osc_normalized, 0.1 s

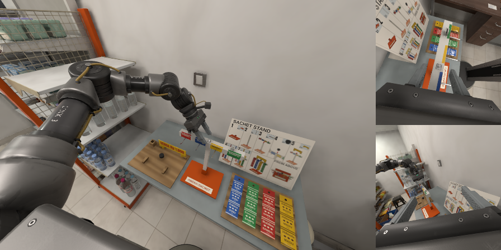R 428 -405 447, 61 79 -7, 79 -61 -3, 110. L 550 66 320, -11 -60 -79, -98 18 0, 56. Base. Head 17 40. Camera 131 25 739, 73 23 -64, 30 -95 0

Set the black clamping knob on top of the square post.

[0.000, 0.000, 0.000, 0.000, 0.000, 0.000, -1.00, 0.020, 0.114, 0.051, 0.036, 0.021, 0.095, -0.01, 0.000, 0.000, 0.000, 0.000, 0.000]
